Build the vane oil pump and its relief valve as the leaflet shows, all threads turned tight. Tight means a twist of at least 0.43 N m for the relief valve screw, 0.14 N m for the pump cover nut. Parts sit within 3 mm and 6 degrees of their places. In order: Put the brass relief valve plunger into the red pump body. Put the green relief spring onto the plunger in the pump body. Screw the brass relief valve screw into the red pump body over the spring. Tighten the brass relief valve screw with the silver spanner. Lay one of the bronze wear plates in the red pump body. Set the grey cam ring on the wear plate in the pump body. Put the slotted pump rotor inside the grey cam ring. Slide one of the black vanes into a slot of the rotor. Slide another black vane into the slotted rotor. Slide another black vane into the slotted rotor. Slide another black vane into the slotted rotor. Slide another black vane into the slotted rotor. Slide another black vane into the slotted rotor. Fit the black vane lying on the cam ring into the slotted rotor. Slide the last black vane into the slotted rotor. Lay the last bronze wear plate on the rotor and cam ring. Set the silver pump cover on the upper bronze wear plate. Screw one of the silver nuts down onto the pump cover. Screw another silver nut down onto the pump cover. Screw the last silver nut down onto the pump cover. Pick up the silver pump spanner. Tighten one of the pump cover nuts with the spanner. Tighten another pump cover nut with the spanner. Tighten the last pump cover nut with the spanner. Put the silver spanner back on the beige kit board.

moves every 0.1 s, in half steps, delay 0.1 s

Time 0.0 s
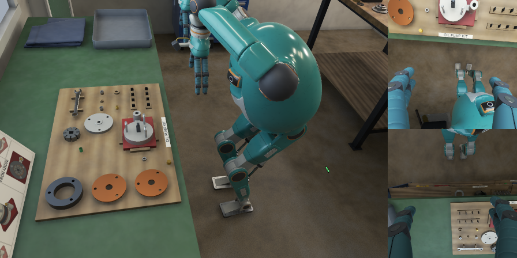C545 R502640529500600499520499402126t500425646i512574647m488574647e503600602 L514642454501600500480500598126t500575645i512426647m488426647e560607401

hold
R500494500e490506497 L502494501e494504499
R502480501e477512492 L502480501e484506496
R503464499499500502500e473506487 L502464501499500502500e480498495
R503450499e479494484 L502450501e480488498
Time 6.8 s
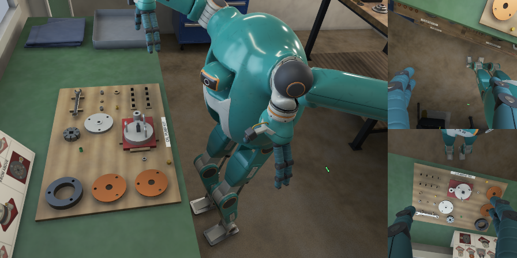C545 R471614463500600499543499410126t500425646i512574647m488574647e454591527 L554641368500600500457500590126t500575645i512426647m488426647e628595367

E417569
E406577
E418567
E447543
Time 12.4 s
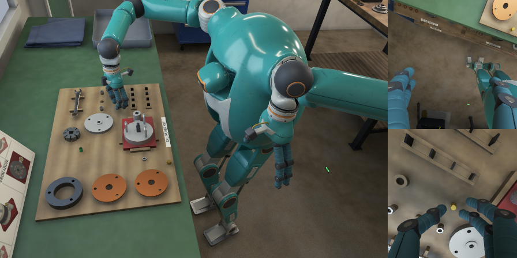C545 R438699481501600497567497425027t500481646i512532647m488519647e451631555 L554641368500600500457500590126t500575645i512426647m488426647e628595367

R500520500
Rt500499500
Rt500498501
Rt500497501
Rt500506501i500499499m500490499
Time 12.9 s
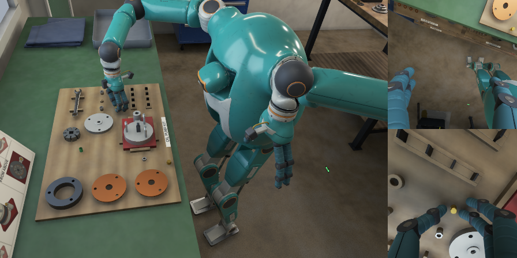C545 R438700481501600498566498425026t500482645i512532647m488518647e451632555 L554641368500600500457500590126t500575645i512426647m488426647e628595367

Rt500511502m500489500
hold
hold
Ri500501501
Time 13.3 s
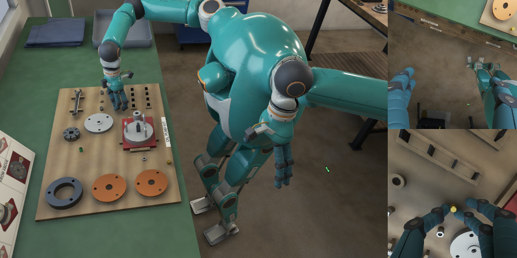C545 R438699482500600498566498425014t500488647i512530646m488509647e451631555 L554641369500600500457500590126t500575645i512426647m488426647e628595367

Rt500504499m500496499
hold
Rt500503499
hold
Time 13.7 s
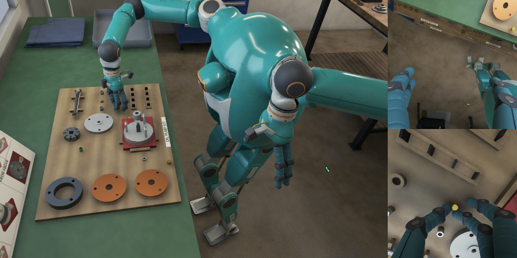C545 R438700481500600498566498425011t500490647i512532647m488506646e451631555 L554641369500600500457500590126t500575645i512426647m488426647e628595367

Rt500502500
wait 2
R510480495
R518450487
R532432470500500500500
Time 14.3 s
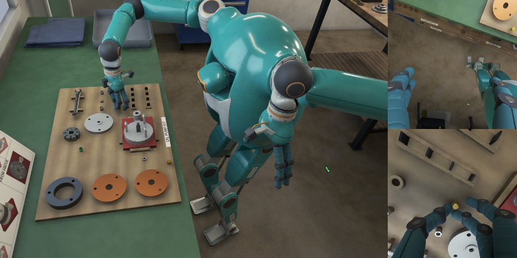C545 R440695480501600498567497425009t500492647i512532647m488505646e450630555 L554641368500600500457500590126t500575645i512426647m488426647e628595367

R553438455
R564446444
R567450440
R567458440
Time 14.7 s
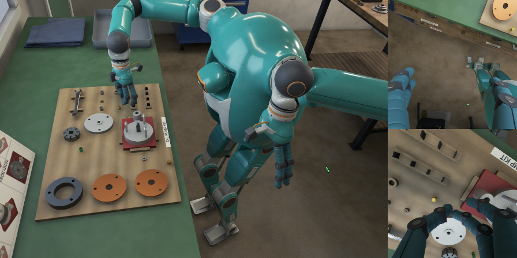C545 R452683469501600498566498425009t500492647i512532647m488505646e448626545 L554641368500600500457500590126t500575645i512426647m488426647e628595367

R564468444
R542496464
R517524486
R502540499
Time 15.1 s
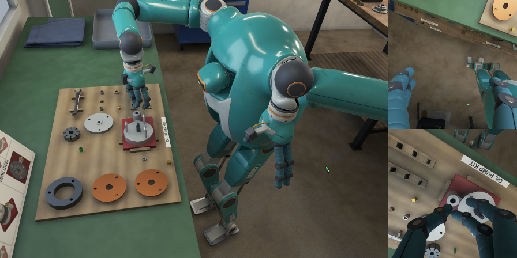C545 R462681461501600498566498425009t500492647i512532647m488505646e447626535 L555641368500600500457500590126t500575645i512426647m488426647e628595367

R499538502
R500524500
R500510500
hold
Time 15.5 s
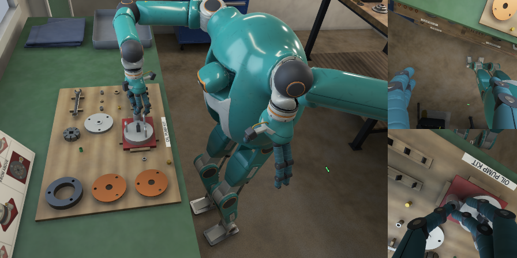C545 R461686461501600498567498425009t500492647i512532647m488505646e447629535 L554641368500600500457500590126t500575645i512426647m488426647e628595367

hold
Rt500491500m500508500
Rt500490499m500511500
Rt500490497m500511500
Rt500490498m500508500
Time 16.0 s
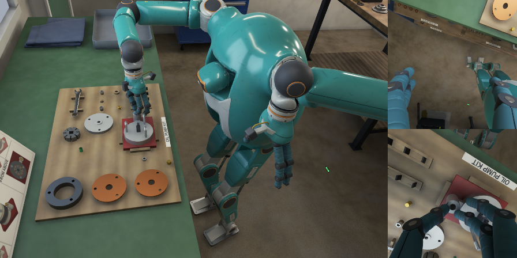C545 R461686461501600498566497425022t500484646i512532647m488514646e447629535 L554641368500600500457500590126t500575645i512426647m488426647e628595367

Rt500496500
Rt500499501
Rt500502501
hold
hold
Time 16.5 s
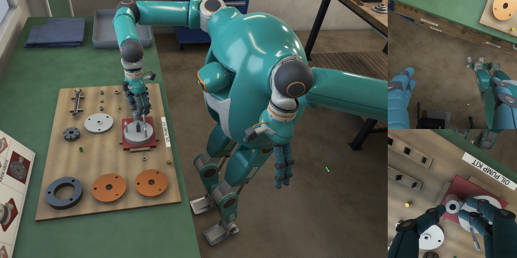C545 R461686461501600498566497425027t500481646i512532647m488518646e447629535 L554641368500600500457500590126t500575645i512426647m488426647e628595367

hold
R500468500e500474500
R494444507
R471468527
R448516550
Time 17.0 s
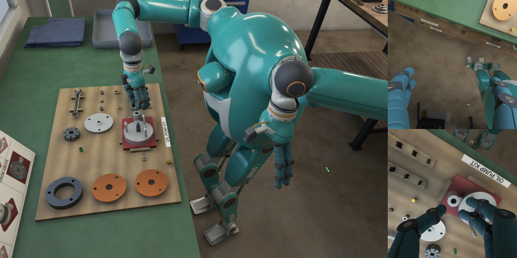C545 R459679463501600498567498425027t500481646i512532647m488518646e448624538 L555641368500600500457500590126t500575645i512426647m488426647e628595367

R434540562
R434548562
R437552561
R445550555
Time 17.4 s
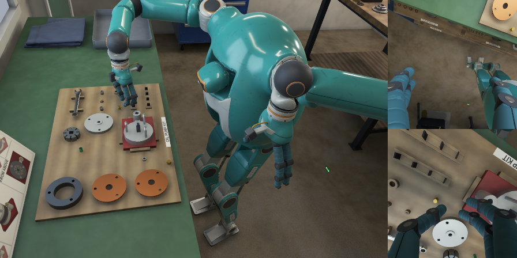C545 R445689477502600498567497425027t500481646i512532647m488518646e450628552 L554641369500600500457500590126t500575645i512426647m488426647e628595367

R465534534
R488514511
hold
R500498500
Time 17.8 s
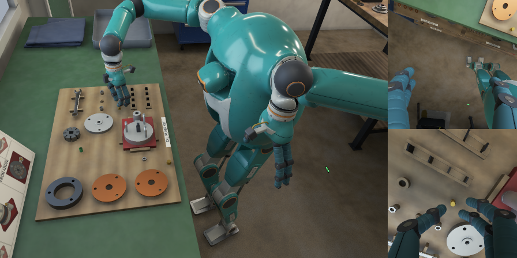C545 R441693481501600498567498425027t500481646i512532647m488518646e451629556 L554641368500600500457500590126t500575645i512426647m488426647e628595367

R500502500
R504514501
R506528502
R506532502
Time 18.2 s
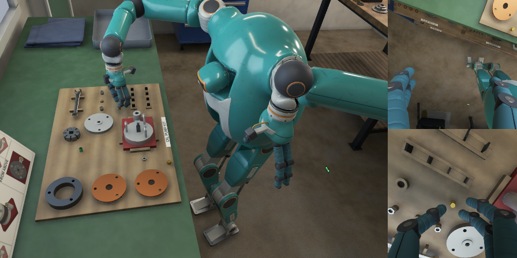C545 R441696481501600498567498425027t500481646i512532647m488518646e451631556 L554641368500600500457500590126t500575645i512426647m488426647e628595367

R502528501
R500514500
R500504500
hold
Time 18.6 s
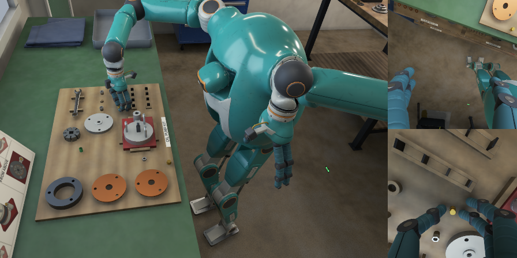C545 R441700481501600498567498425027t500481646i512532647m488518646e451632556 L554641368500600500457500590126t500575645i512426647m488426647e628595367

hold
Rt500508500m500492501
hold
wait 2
Rt500503500m500496499
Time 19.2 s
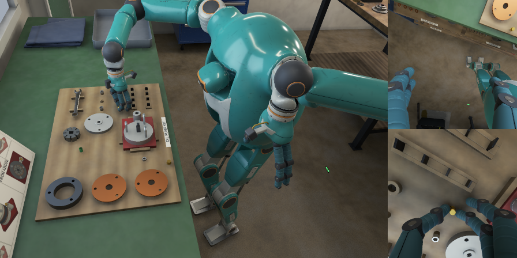C545 R441700481501600498567498425017t500488646i512532647m488512648e451632556 L554641368500600500457500590126t500575645i512426647m488426647e628595367

Rt500504499m500495497
Rt500505499m500493497
Rt500506498m500492496
Rt500506497m500491495
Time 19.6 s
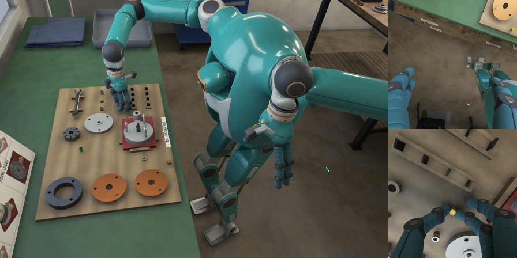C545 R441700481501600498567498425015t500489646i512532647m488511647e451632556 L554641368500600500457500590126t500575645i512426647m488426647e628595367

Rm500490495
hold
hold
R510466488
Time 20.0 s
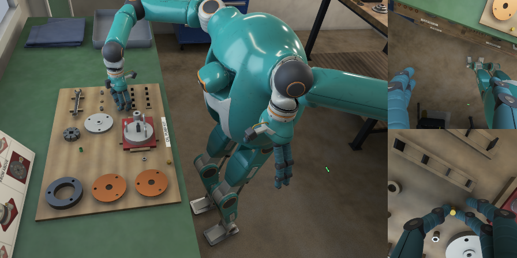C545 R441700481501600498567498425015t500489645i512532647m488511646e451632556 L554641368500600500457500590126t500575645i512426647m488426647e628595367

R524432476e492466483
R542422456e488462463
R559432440
R569440428
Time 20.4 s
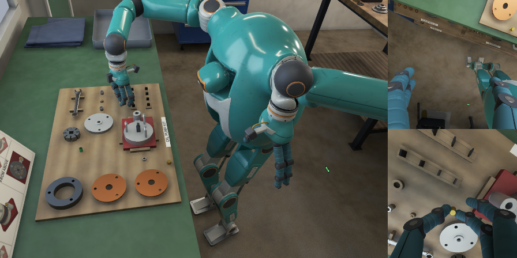C545 R448687475501600498566498425015t500489645i512532647m488511646e449626548 L554641369500600500457500590126t500575645i512426647m488426647e628595367

R568450430
R552480449
R530514469
R512536487
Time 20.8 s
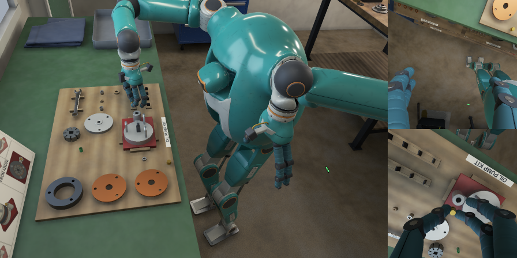C545 R460680462501600498566498425014t500489645i512532647m488511646e447625536 L554641368500600500457500590126t500575645i512426647m488426647e628595367

R503540497
R500528500
hold
hold
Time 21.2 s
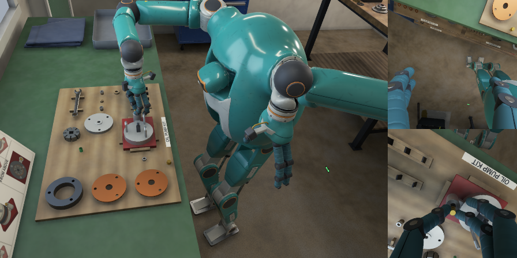C545 R461686461501600498566498425014t500489645i512532647m488511646e447629535 L554641369500600500457500590126t500575645i512426647m488426647e628595367

hold
R503500503499500502500
R505500504
R505502504501500502500
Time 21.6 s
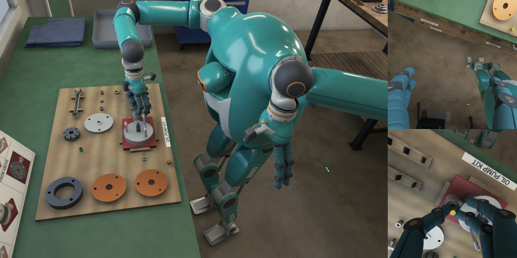C545 R462686461501600498567498425014t500489645i512532647m488511646e447629536 L554641368500600500457500590126t500575645i512426647m488426647e628595367

R502504501
R500504500
Rt500500501m500499501
Rm500498501
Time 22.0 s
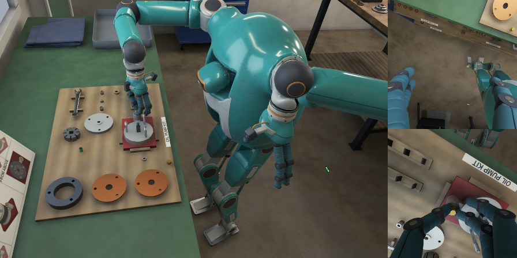C545 R462687461500600498567499425014t500489645i512532647m488511646e447629535 L554641368500600500457500590126t500575645i512426647m488426647e628595367

Rm500496501
Rt500491501m500504501
Rt500487499m500509500
Rt500491496m500509498
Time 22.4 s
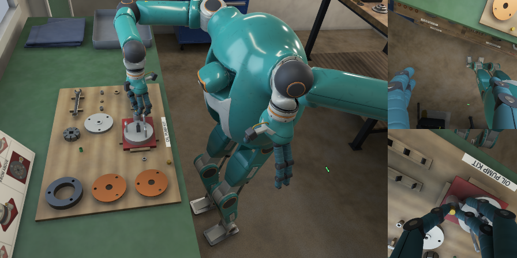C545 R462686461500600498567499425022t500483646i512532647m488512647e447629535 L554641368500600500457500590126t500575645i512426647m488426647e628595367

Rt500494498m500509498
Rt500501500m500510499
Rm500506501
Rt500503501m500504503
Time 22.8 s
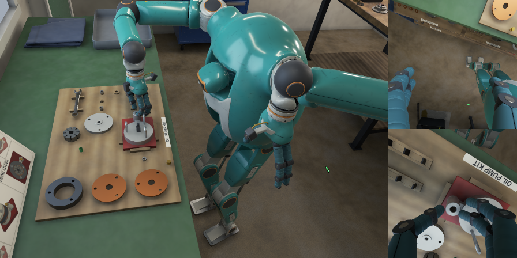C545 R462687462500600498566499425029t500479645i512532647m488519645e447629535 L554641369500600500457500590126t500575645i512426647m488426647e628595367

Rm500498503
Rm500493502
Rm500491502
Rm500496500
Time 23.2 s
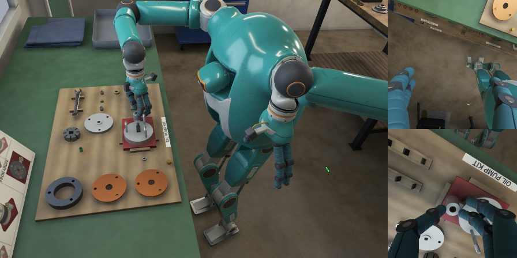C545 R462687461500600498567499425026t500481645i512532647m488516648e447629535 L554641368500600500457500590126t500575645i512426647m488426647e628595367

Rm500499498
Rm500504498
R500498500m500508498
R500472500m500507498
R500446500m500502499
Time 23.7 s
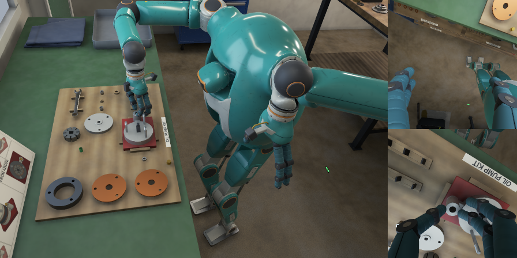C545 R462686461500600498566499425027t500481645i512532647m488519646e447628535 L554641369500600500457500590126t500575645i512426647m488426647e628595367

R500434500m500498500
R500438500m500497501
R500462500
hold
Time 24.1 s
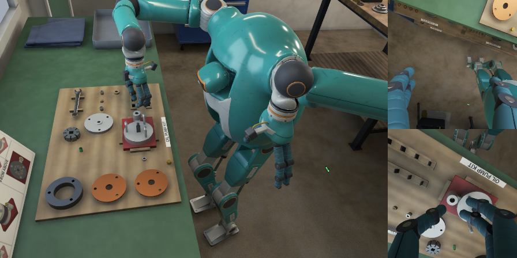C545 R462673461500600498567499425027t500481645i512532647m488519646e447621535 L554641368500600500457500590126t500575645i512426647m488426647e628595367

R500500500
hold
B500500501
B501502510
B503506527
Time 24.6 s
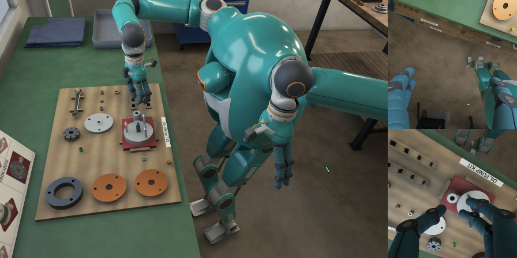C545 R462673461500600498567499426027t500481645i512532647m488518647e447621533 L555641368500600500456500590126t500575645i512426647m488426647e629595368

B505511544
B506514556
B506515561
B506514558
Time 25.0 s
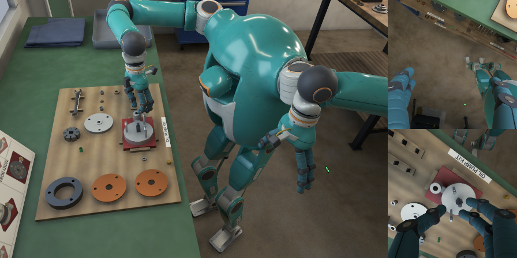C545 R467673442500600498576499435027t500481645i512532647m488518647e441621509 L571641363500600500444500583126t500575645i512426647m488426647e647595373

B505512548
B504508533
B502503515
hold
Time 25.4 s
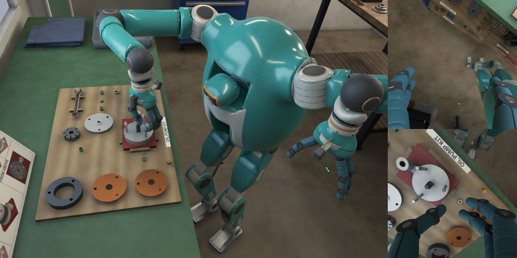C545 R473673425500600499584499446027t500481645i512532647m488518647e439621492 L586641360499600500434500575126t500575645i512426647m488426647e658595379

hold
hold
hold
hold
